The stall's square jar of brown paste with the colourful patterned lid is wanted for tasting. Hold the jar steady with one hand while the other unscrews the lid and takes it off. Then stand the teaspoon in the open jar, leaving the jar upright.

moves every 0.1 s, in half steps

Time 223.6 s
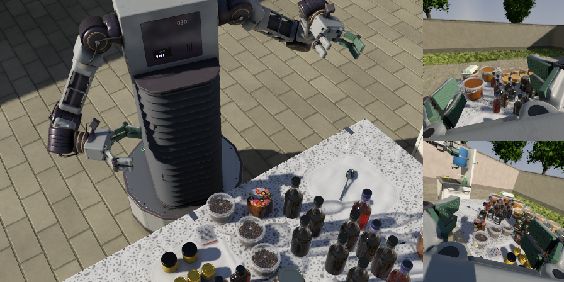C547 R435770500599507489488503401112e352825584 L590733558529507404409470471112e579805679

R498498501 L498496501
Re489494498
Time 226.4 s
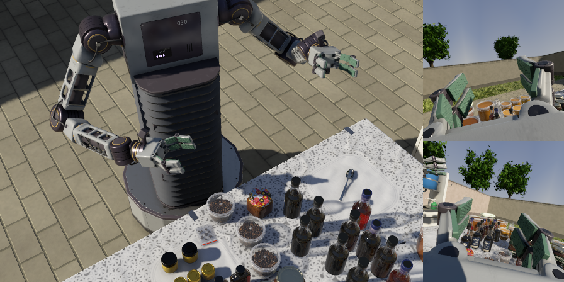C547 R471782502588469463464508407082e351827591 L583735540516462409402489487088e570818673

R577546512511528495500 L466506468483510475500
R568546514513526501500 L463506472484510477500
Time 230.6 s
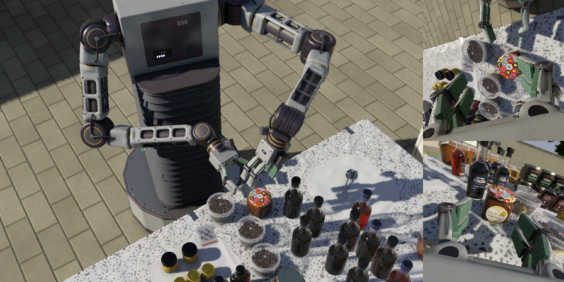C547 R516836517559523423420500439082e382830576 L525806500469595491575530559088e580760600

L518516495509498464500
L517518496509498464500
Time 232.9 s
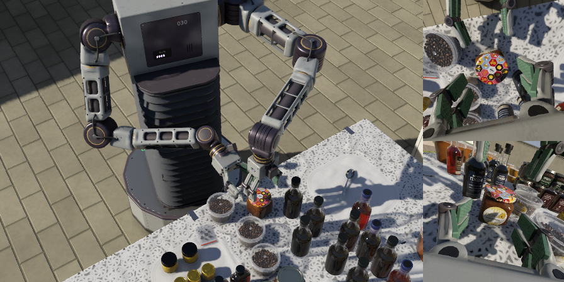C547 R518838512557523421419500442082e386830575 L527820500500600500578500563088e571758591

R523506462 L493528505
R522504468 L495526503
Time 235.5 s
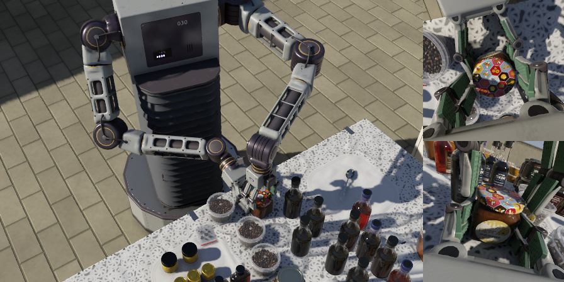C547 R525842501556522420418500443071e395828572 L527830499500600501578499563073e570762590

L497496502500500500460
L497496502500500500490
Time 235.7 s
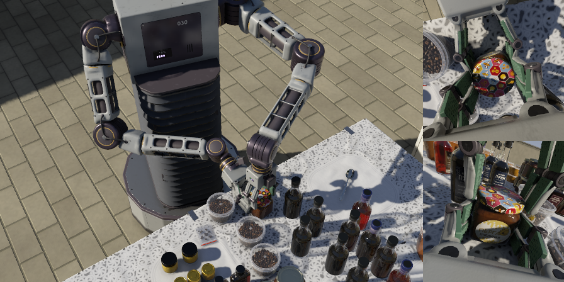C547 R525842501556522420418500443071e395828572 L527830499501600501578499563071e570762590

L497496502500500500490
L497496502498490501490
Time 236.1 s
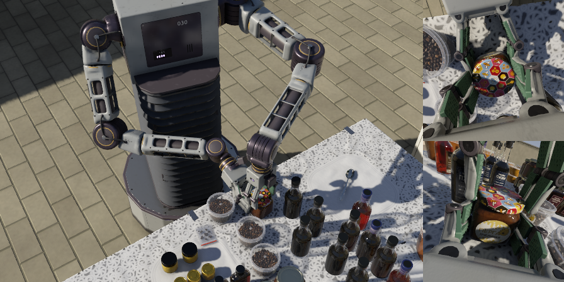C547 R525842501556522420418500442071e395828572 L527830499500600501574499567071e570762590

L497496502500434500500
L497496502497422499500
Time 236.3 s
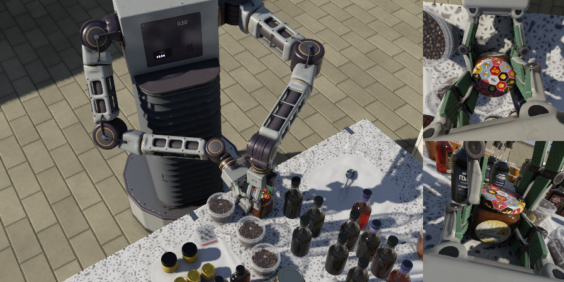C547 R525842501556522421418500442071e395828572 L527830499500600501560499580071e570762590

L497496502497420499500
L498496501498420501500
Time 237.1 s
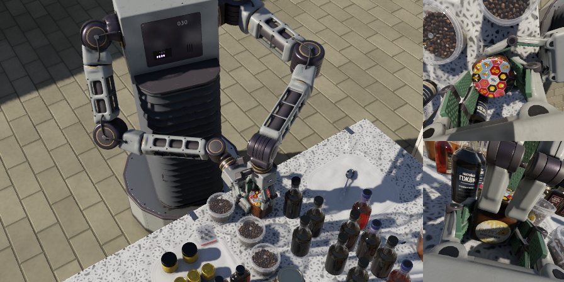C547 R525841501556522420418500443071e395828572 L527830499500600501439500579071e570764590

L497496502499426498500
L497496502500442500500
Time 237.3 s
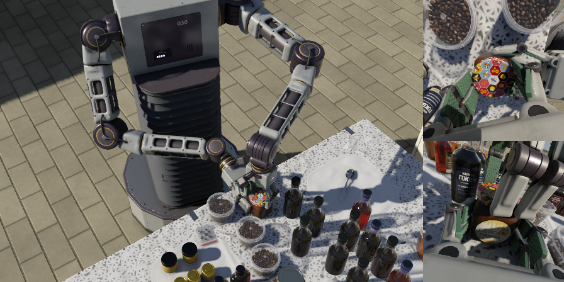C547 R525842501556522420418500443071e395828572 L527830499501600500419500559071e570764590

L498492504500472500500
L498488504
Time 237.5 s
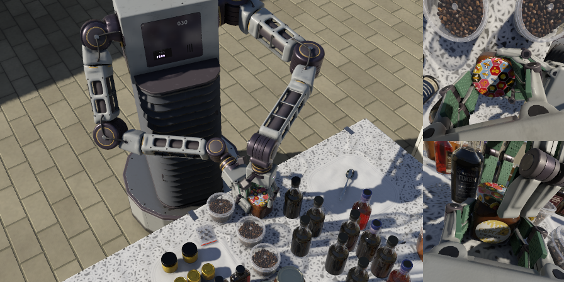C547 R525842501556522420418500443071e395828572 L527830499501600500412500548071e570764590

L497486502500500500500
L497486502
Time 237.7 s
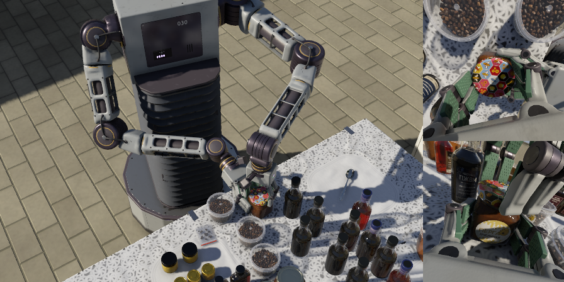C547 R525842501556522420418500443071e395828572 L527828499501600500412501548071e570764590

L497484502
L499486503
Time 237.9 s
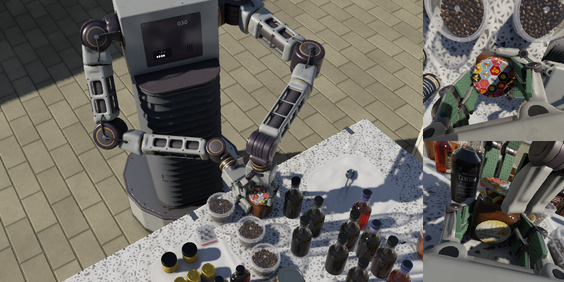C547 R525842501556522420418500443071e395828572 L527827499501600500412500548072e570763590

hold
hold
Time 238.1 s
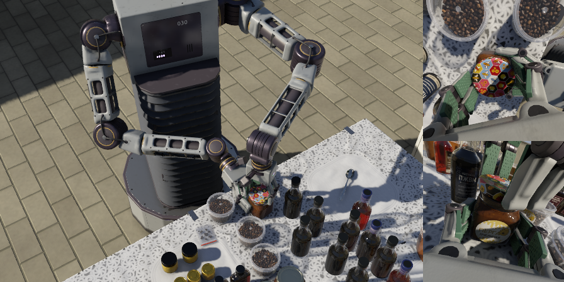C547 R525842501556522420418500443071e395828572 L527827499500600500412500548072e570763590

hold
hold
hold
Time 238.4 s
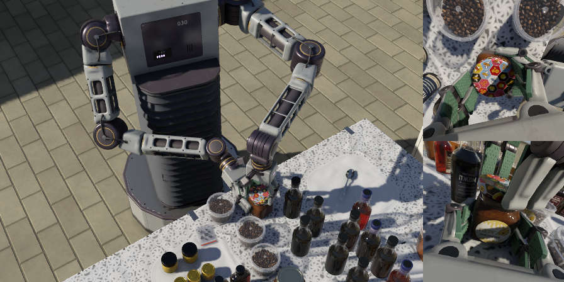C547 R525842501556522420418500443071e395828572 L527827499500600500412500548072e570763590

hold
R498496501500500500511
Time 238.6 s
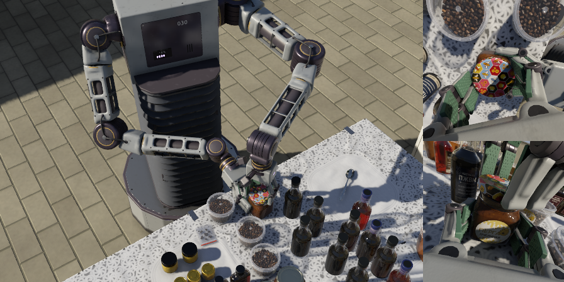C547 R525842501556522420418500443072e395828572 L527827499501600500412500548071e570763590

hold
hold
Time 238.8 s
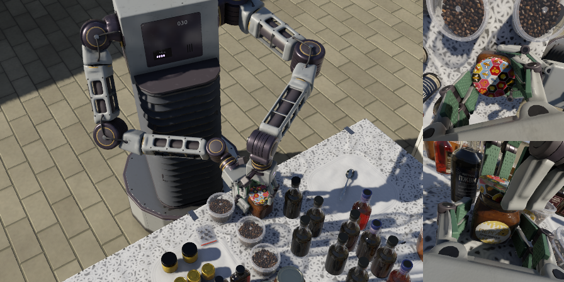C547 R525841501556522420418500443083e395828572 L527827499501600500412500548071e570763590

R497498502
hold
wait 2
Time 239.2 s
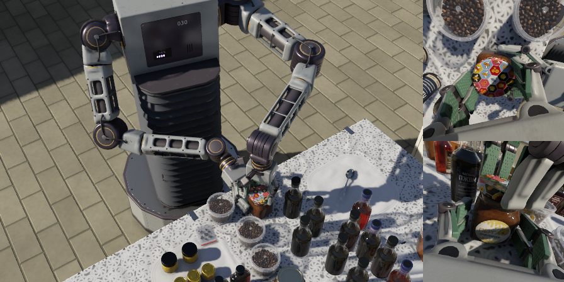C547 R525841501556523420418500443083e395828572 L527827499501600500412500548071e570763590

R495494506 L498486501
R489488515 L499476503
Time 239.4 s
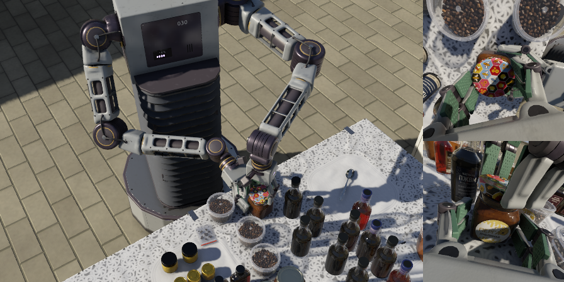C547 R525841501556523420418500443083e395828572 L527826499500600500412500548071e570763590

R479480529 L509468513
R471472539 L521470527
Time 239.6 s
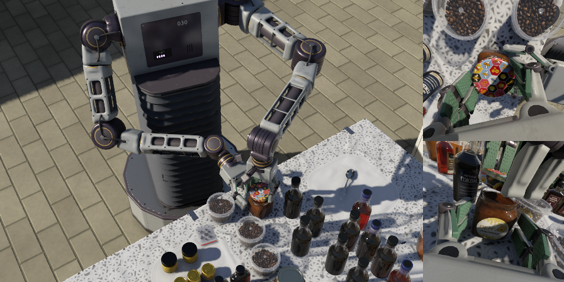C547 R523840504556523420418500443083e392828573 L528823500501600500412500548071e572761591

R459466550e458504510 L539478546
R451464559e449504511 L552494561501502502500
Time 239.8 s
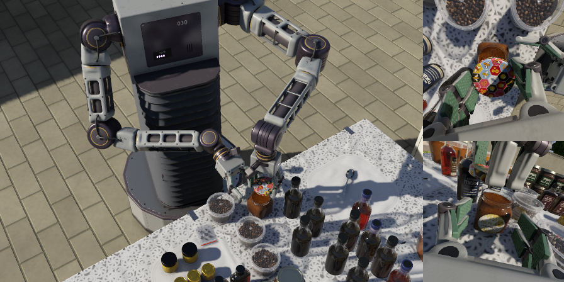C547 R519836510556523420418500443083e388829574 L532821505501600500412501548071e576760596

R448468555e449504514 L557516565
R451474546e454504515 L555540562500502500500
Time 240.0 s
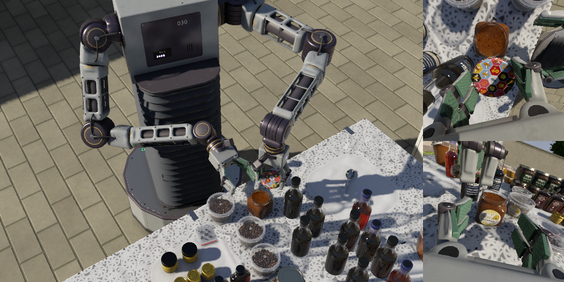C547 R514834515556523420418500442083e382830576 L537821510500600500413500549071e582761603

R463480531e466502511 L548560555500502500500
R475488520e480500506 L538572544
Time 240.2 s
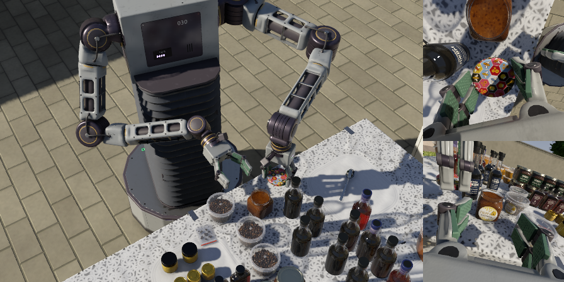C547 R509831520556523420418500442083e377830577 L544829518500600499413500550071e587763610

R488494511 L527574532
R495496503 L518568522
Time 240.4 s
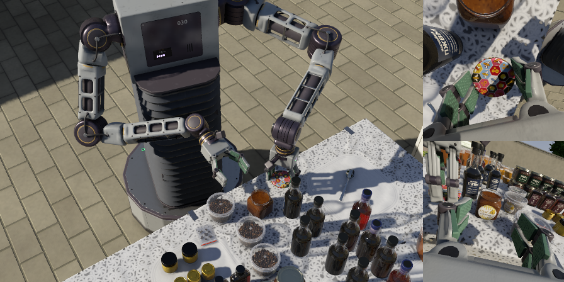C547 R508830521556523420418500443083e376830578 L547838522500600500413500550071e588766613

L508552512500502500500
L503534505
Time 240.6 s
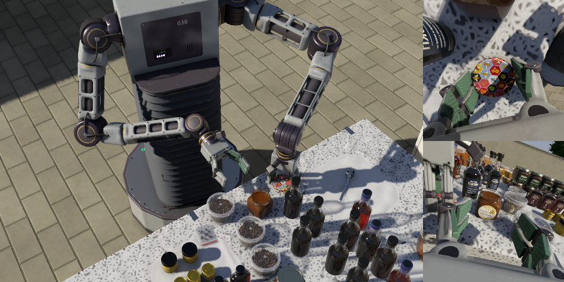C547 R508830521556523420418500443083e376830578 L549844523499600500414499550071e588768614

L499518503e497504495
L497506502e496498491
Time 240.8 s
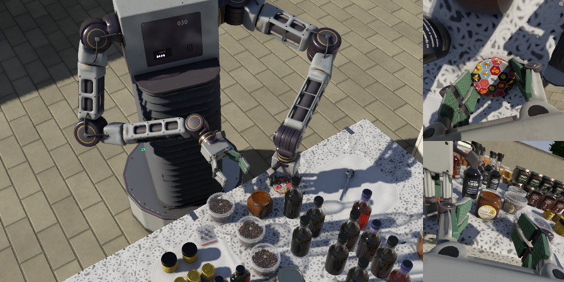C547 R508830521556522420418500443083e376830578 L549847523499600500414499551071e588769614

hold
L498500501
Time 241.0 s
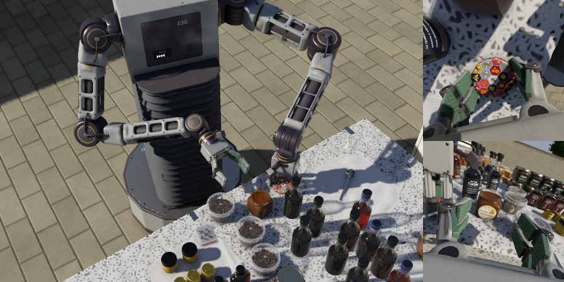C547 R508830521556522420418500443083e376830578 L549847523499600500414499551071e588768614

L498500501
hold
L498500501499500498513
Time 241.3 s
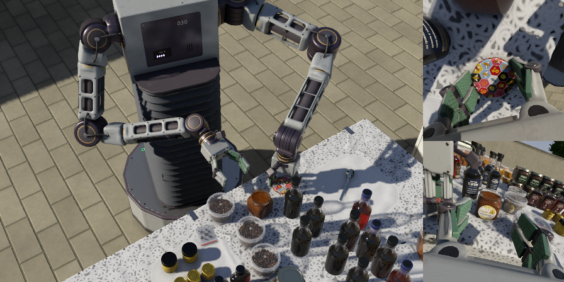C547 R508830521556522420418500443083e376830578 L549847523499600500414499551071e588768614

hold
hold
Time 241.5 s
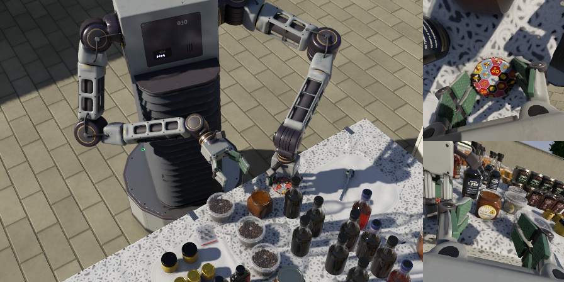C547 R508830521556522420418500443083e376830578 L549847523500600500414499551085e588768614

hold
L497494502
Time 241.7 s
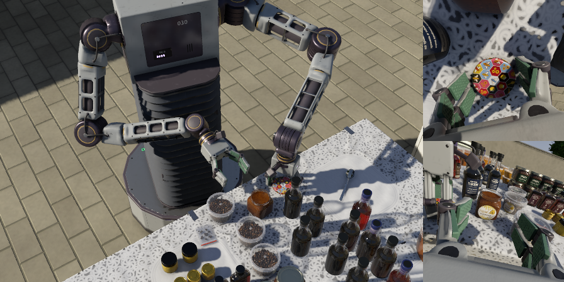C547 R508830521556522420418500443083e376830578 L549847523500600500414500551084e588768614

L497488502
L501478502
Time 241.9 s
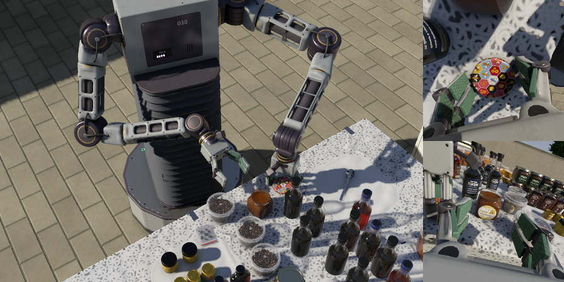C547 R508830521556522420418500443083e376830578 L549847523500600500414500551084e588768614

L512464499
L524452496
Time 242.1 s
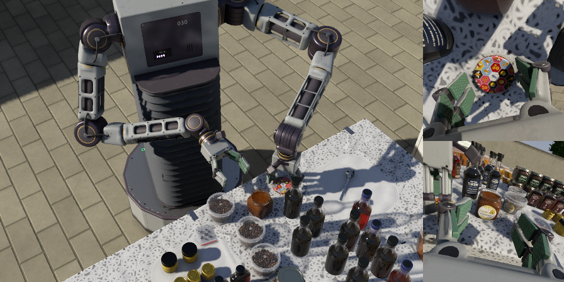C547 R508830521556522420418500443083e376830578 L550843523500600500414500551084e589767615

L544444489
L563444486
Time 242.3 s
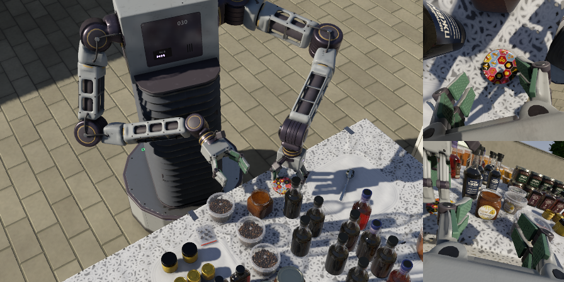C547 R508830521556522420418500443083e376830578 L555837522500600500414500551084e590765616

L579450484
L590460482
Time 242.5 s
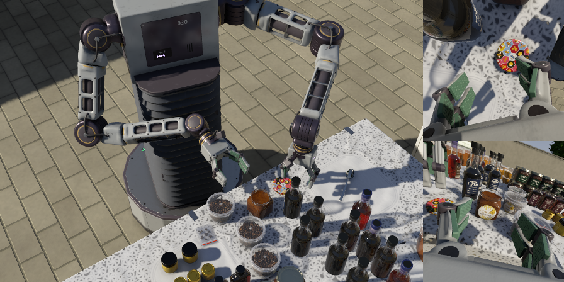C547 R508830521556522420418500443083e376830578 L564832520500600500414500551084e591763617

L596472480499498498500
L598482480
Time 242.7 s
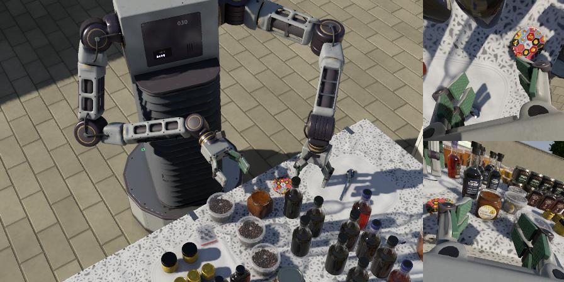C547 R508830521556522420418500443083e376830578 L572830518499600500414500550084e591762617

L598496480
L596508480
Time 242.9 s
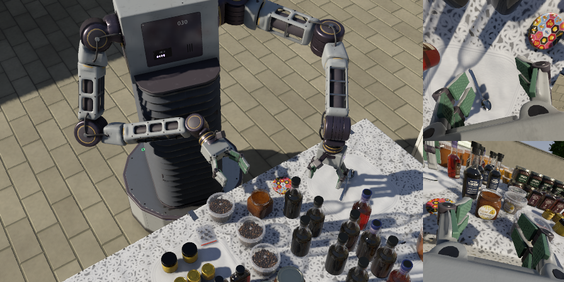C547 R508830521556522420418500443083e376830578 L586829515500600500413500550084e590762616

L578524482
L560538488
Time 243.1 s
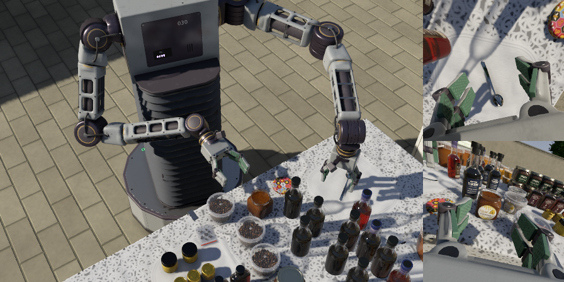C547 R508830521556522420418500443083e376830578 L595832513499600500413499550084e589763613

L539544493
L519540496498500497500
